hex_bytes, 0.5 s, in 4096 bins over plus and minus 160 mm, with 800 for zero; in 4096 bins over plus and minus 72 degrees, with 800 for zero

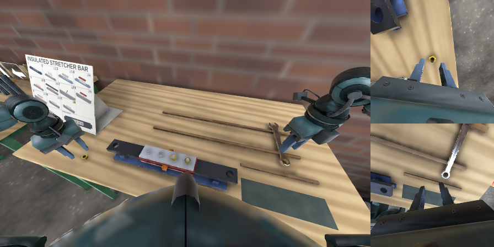R 330 332 220, 0 100 0, 97 0 25, 34. L -406 410 250, 0 100 0, -69 0 -72, 38. Base. Head 0 46. Camera 459, 0 72 70, 100 0 0

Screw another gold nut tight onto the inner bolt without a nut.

800800800800800800B0D7FA8089877FA7FA7F3A7B800800800800800
